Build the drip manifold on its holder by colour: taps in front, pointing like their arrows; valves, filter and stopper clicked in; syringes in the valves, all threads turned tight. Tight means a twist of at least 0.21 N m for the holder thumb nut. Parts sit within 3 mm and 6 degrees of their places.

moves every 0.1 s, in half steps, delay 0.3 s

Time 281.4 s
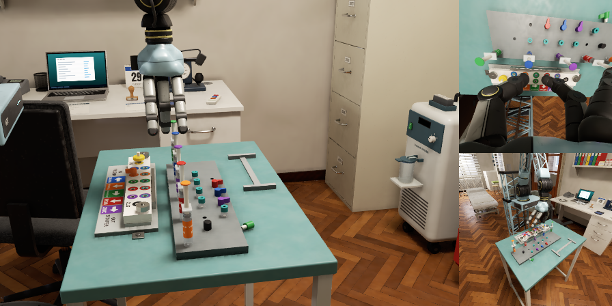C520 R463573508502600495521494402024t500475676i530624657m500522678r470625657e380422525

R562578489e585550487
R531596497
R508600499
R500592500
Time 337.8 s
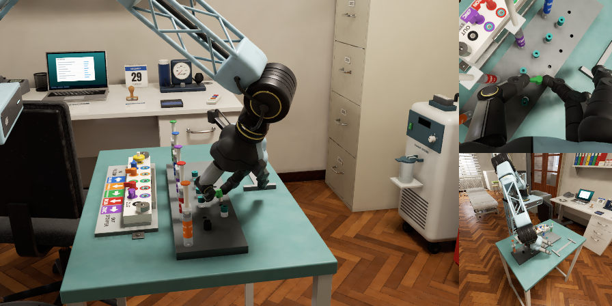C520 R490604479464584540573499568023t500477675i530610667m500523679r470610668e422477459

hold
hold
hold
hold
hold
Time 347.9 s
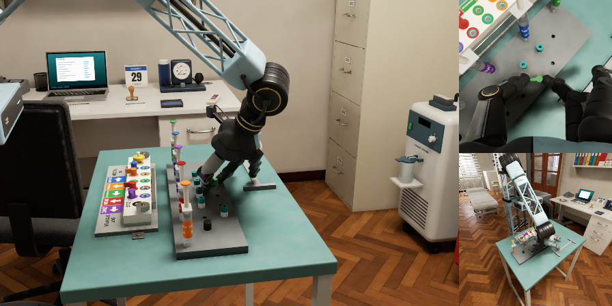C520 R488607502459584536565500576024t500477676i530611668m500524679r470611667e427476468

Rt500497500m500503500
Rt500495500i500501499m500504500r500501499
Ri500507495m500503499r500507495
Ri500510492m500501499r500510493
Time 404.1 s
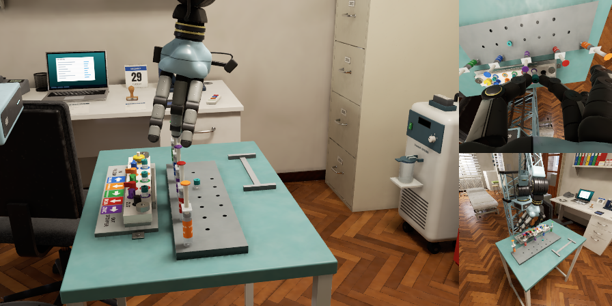C520 R467566484483598496490494401010t500482676i530609669m500515679r470609669e390427513

R449590523501532502500
R460596517501530502500
R472590511501526502500
R483576506500518500500
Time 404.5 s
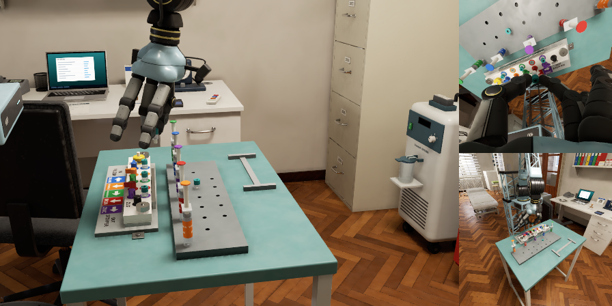C520 R454575490482598501466495406010t500482676i530609669m500515679r470609669e390427514

R491550505500510500500
R497526503
R500510500
hold
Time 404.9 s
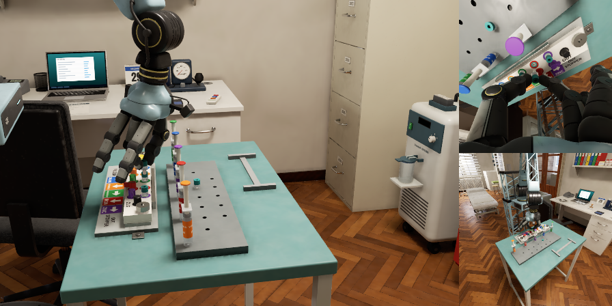C520 R449592492481598504451494413010t500482676i530609669m500515679r470609669e397431513

hold
hold
hold
R503502501497500499500
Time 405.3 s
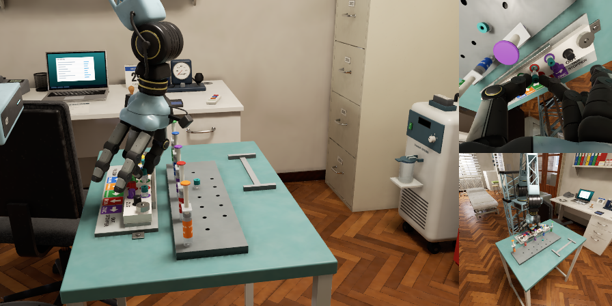C520 R448595492481598504450494414010t500482676i530609669m500515679r470609669e400433513

R504506500494500500500
R504510500e509506501
R502512499
R497514499
R494512502
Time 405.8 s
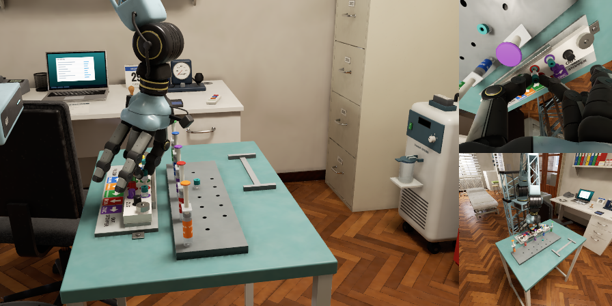C520 R449596493481598502450492414010t500482676i530609669m500515679r470609669e401433514

R497508503
R498504501
hold
R500502500
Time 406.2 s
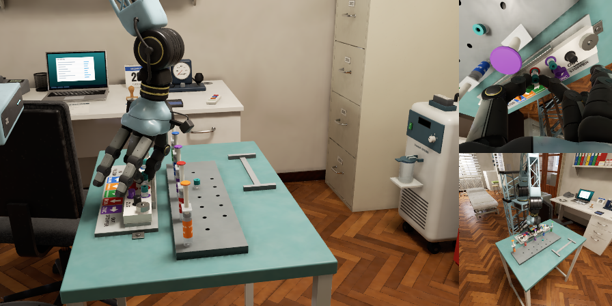C520 R449599493481598502450492414010t500482676i530609669m500515679r470609669e403434513

hold
hold
R502508499t500511496i500501499m500482492r500501499
R502514499t500521491i500499500m500466482r500500499
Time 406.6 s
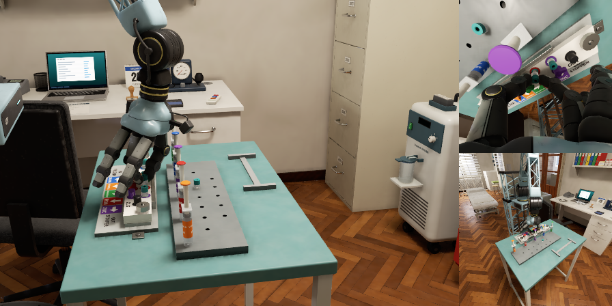C520 R448599493481598502450492414010t500482676i530609669m500515679r470609669e403434513

R502516499t500531483i500496502m500453469r500497502
R501518502t500531483i500492505r500493504
R501518502i500492504r500492505
R499522503i500492504r500493504
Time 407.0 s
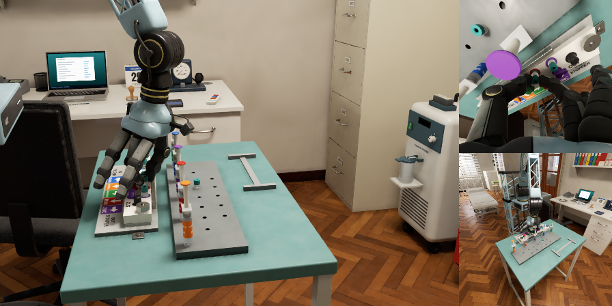C520 R449601493481598502450492414007t500484675i530608669m500514677r470609669e404435513

R499526503i500493503r500494503
R499526503
Ri500497502r500496502
Rr500496502
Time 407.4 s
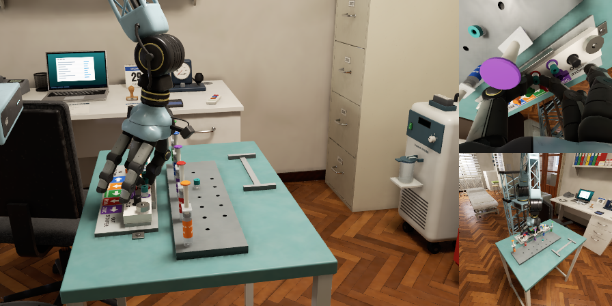C520 R449602493481598501450492414006t500485674i530599674m500515677r470601674e405436513

hold
hold
R498506501
R498492501t500522490m500462480
R501490502t500508497m500486495
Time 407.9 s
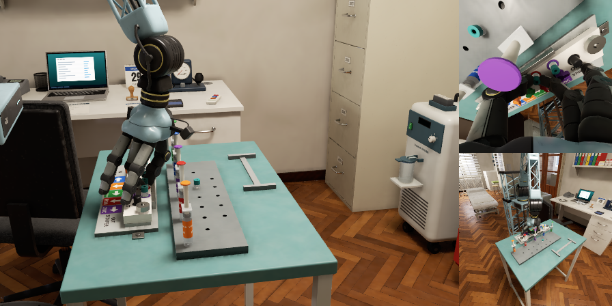C520 R449602493482598502450492414006t500486673i530595676m500515677r470595676e405436513

R501492502t500501499m500500501
Rt500500499m500500499
Rm500500499
Rt500500499m500499499
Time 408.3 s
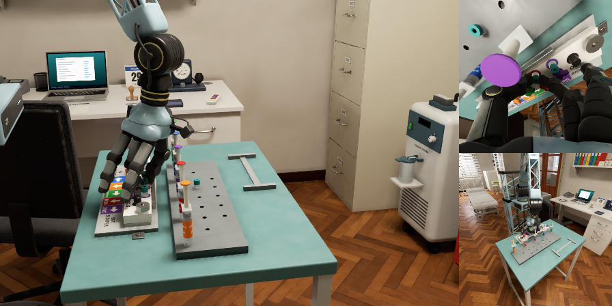C520 R449601493481598501450492414009t500484675i530595676m500516679r470595676e404435514

Rt500498499m500501499
Rt500496499m500502499
Rm500502499
Rt500499500
R500498500t500499501i500512493m500502500r500512493
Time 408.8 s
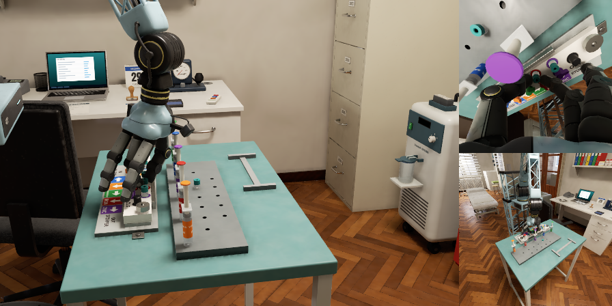C520 R449601493481598502450492414013t500482674i530595676m500519678r470595676e404435514

R500492500t500498502i500518490r500517491
R500480500t500497502i500520488r500523486
R505452502500492500500i500518488m500501500r500517488
R513424506500482500500t500498501i500512491r500510492
R525406510500470500500i500508493r500505496
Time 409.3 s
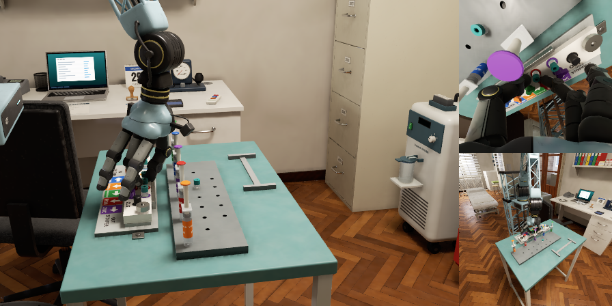C520 R449600493481598502450492414018t500479674i530605671m500521678r470604672e404435514

R538404516500458500500
R552414519502452499500t500499500i500502498r500505496
R556430519503450501500i500505496r500503497
R559464521501450502500r500502498
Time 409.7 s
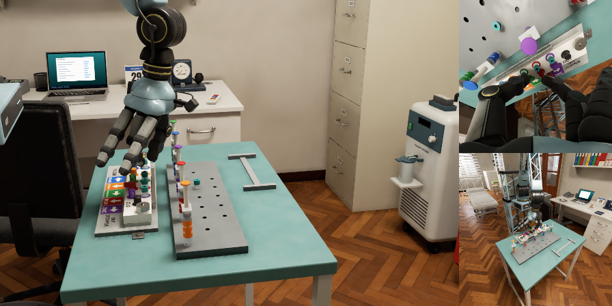C520 R453583494482598499465492407022t500477676i530622659m500522678r470620661e392427517

R559498521501448502500i500503497r500503497e533516496
R558538523501448502500e553528493
R556566519500450500500
R547588517502456499500
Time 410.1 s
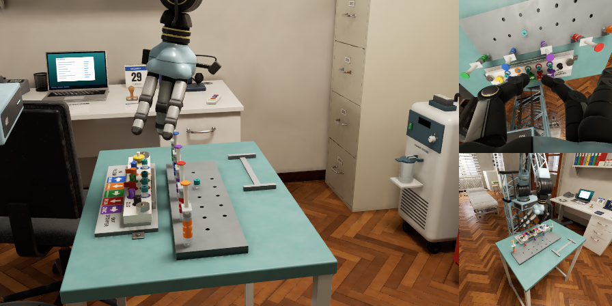C520 R463571498483598494496493400022t500476676i530624657m500522678r470622660e390427518

R535596513502464499500
R519592506499476498500
R508580504499490498500
R501552502
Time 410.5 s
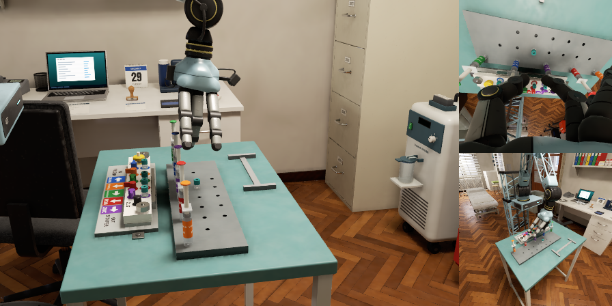C520 R475586502485598488535494406022t500476676i530625657m500522678r470622659e407437517

R500528500501500497500
hold
R498504501
hold
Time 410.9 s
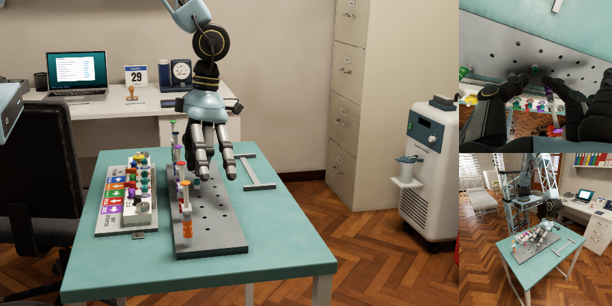C520 R477600503486598487542494409022t500476676i530625657m500522678r470622659e414442517

hold
hold
R501504497
R501510497499500503500
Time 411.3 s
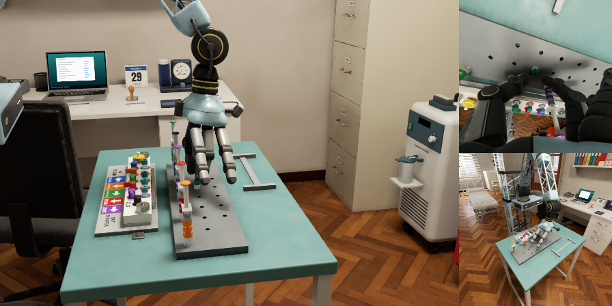C520 R477601503487598487542494409022t500476676i530625657m500522678r470622659e414442517

R501518497
R500522500
R500522500
R500518500t500501500m500499500r500502498
R500510500t500504500m500496500
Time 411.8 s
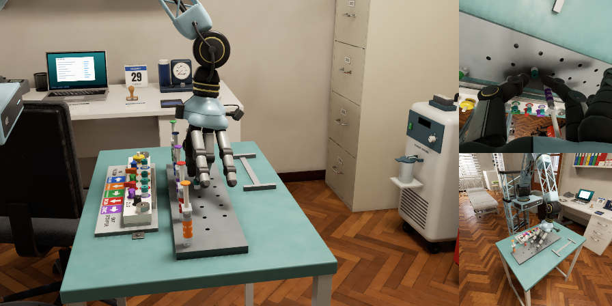C520 R477603502486598487542494409022t500476676i530625657m500522678r470622659e416444517

hold
Rt500504500m500496500r500503497
Rt500504500m500496500
Rt500504500m500496500
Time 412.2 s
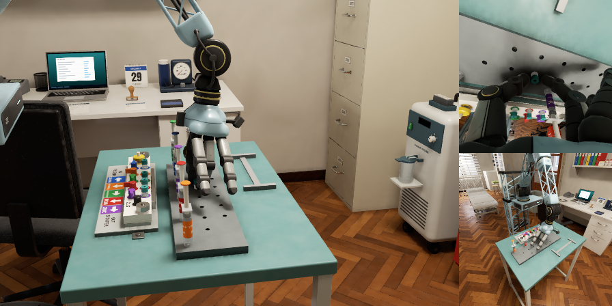C520 R477606502486598487542494409020t500477676i530625657m500521678r470622660e418446517

Rt500504500m500496500
Rt500501499i500499501m500498499
Rt500502499i500494505m500495498r500501499
R500490500i500493506r500498501
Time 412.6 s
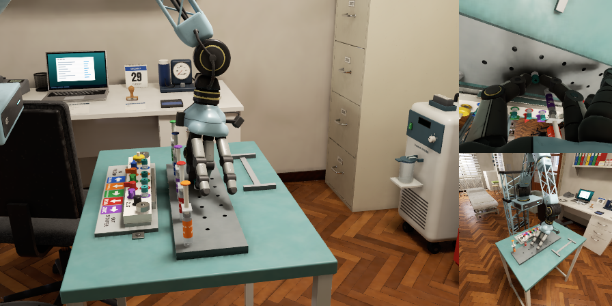C520 R477606502486598487542494409012t500481676i530625657m500517678r470621660e418446517

R500476500t500504499i500493506m500494498r500497502e484486491
R500446500500498500500i500492506r500498502
R497420499500494500500i500492506
R493400503500480500500r500502498
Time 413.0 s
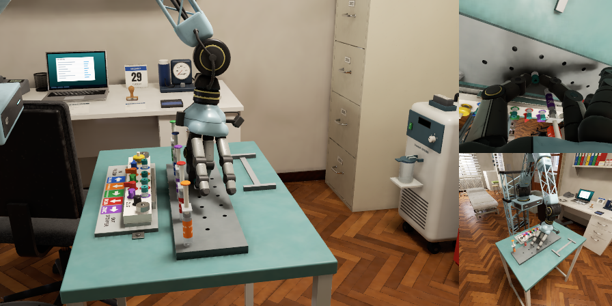C520 R477606502486598487542494409011t500482676i530621660m500516678r470619662e418445517

R485396506500462500500i500495503
R481400507500442500500
R476412509501428502500
R473442508499422503500
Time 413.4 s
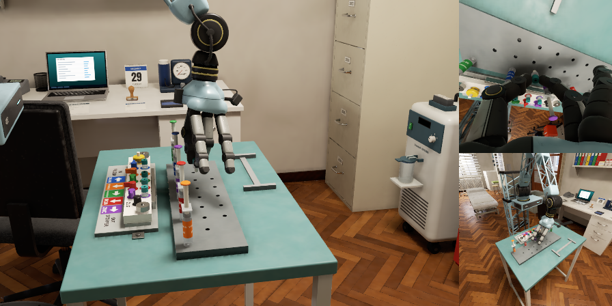C520 R477591503487598486548494412010t500482676i530612667m500515678r470614666e408437517

R473472508499420503500
R474490510501420502500
R473496508500422500500i500499501r500505496
R472500506500422500500
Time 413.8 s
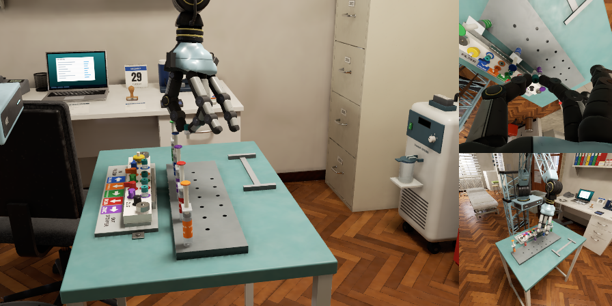C520 R472572504497598481587494452010t500482676i530609669m500515678r470610669e388425517

R473500508500422500500e459484481
R475500507500422500500e458486479
R474500505500424500500
R477500507501428502500
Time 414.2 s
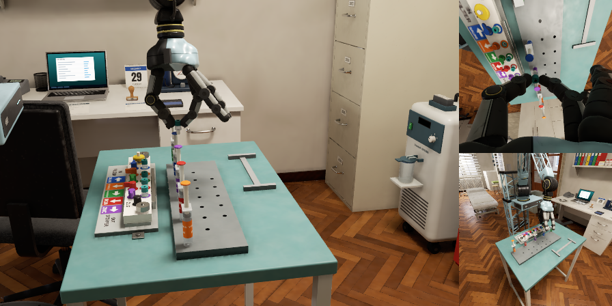C520 R467572506506598482600494501010t500482676i530608669m500515678r470610669e381422515

R479498506501432502500
R478500504500436500500
R478500504500438500500
R481500505501438502500
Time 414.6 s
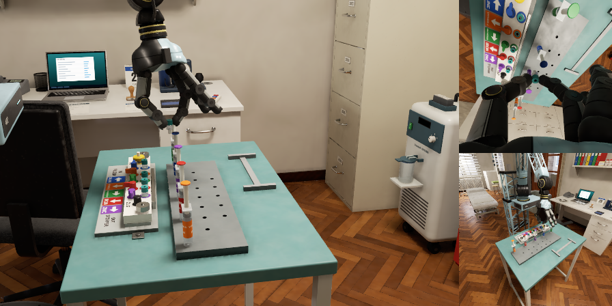C520 R461571508515598489580495559010t500482676i530608670m500515678r470610669e371419511

R482500504501438502500
R482500503502440499500
R480500503502440499500
R479500506500438500500
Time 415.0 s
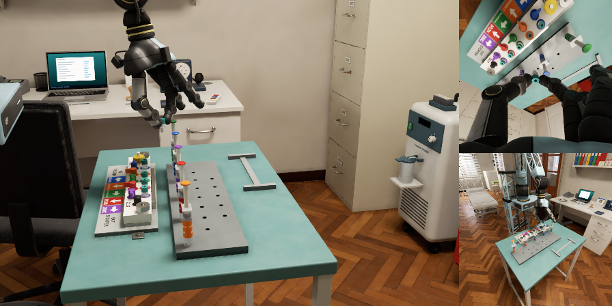C520 R457571509518598496545495589010t500482676i530608670m500515678r470610669e366418508

R481502505501436502500
R479510506501430502500e496508450
R478524504500424500500
R478552504500422500500
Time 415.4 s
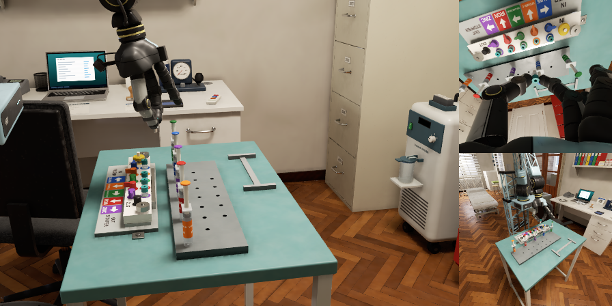C520 R453571510518598504507495600010t500482676i530608670m500515678r470609669e363418505

R479576506500422500500
R481588505502434499500
R484584504500448500500
R489560504500470500500
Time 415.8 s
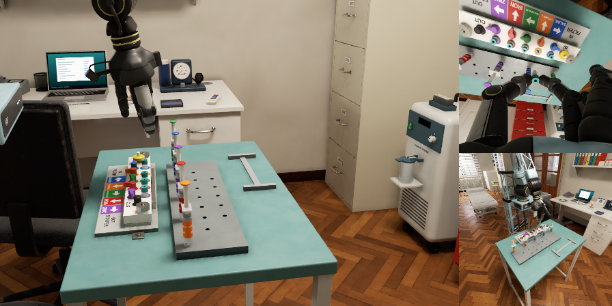C520 R448579512512598513449495586010t500482676i530608670m500515678r470609669e368424487

R497534503500488500500
R497512499
hold
R500500500
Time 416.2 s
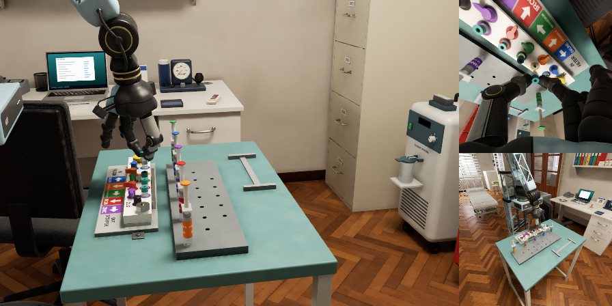C520 R445594513507598518424494564010t500482676i530608670m500515678r470609669e379432476

hold
hold
R500504500
R500508500
